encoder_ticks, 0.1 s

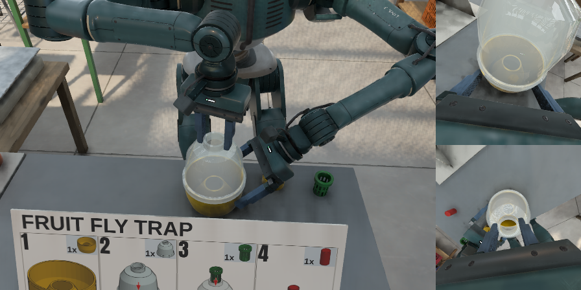R joints 105 33 -94 99 -78 92 -86, 453 -119 176, 0 -1 -100, -47 -88 1, 43. L joints 81 28 -103 98 -75 25 -31, 449 -73 41, 7 -79 -61, -100 -8 0, 106. Torso joints 328. Base. Camera 951 -184 643, -71 10 -69, 13 99 2
3240,2425,973,3177,1164,3096,1067,43,2973,2367,871,3161,1196,2329,1691,106,328,0,0,2048

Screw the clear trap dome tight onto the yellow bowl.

3255,2421,941,3176,1175,3072,1355,34,2972,2367,872,3160,1197,2329,1689,104,328,0,0,2048
